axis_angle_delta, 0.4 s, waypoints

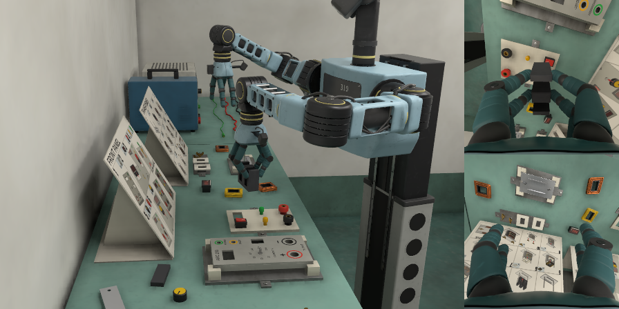R 313 -455 266, 0 0 -100, 0 100 0, 112, tips 19 -66 131, 19 66 131, -19 66 131, -19 -66 131. L 385 14 171, 0 0 -100, 100 0 0, 23, tips 19 19 130, 19 -20 131, -19 -20 131, -19 19 131. Base. Camera 850 1203 635, -31 -90 -31, -95 33 1

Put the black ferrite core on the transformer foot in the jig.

right position: -0.1 0.0 0.0; rotation: -0.43 -0.90 -0.04 0.1
left position: -0.1 0.0 0.2; rotation: -0.86 -0.52 -0.01 0.1; gripper: 0.8; thumb: 0.0 -2.2 -1.0; index: 0.0 3.4 -1.9; middle: 0.0 3.4 -1.9; ring: 0.0 -3.3 -1.8
base: -3.0 -11.1 -3.5
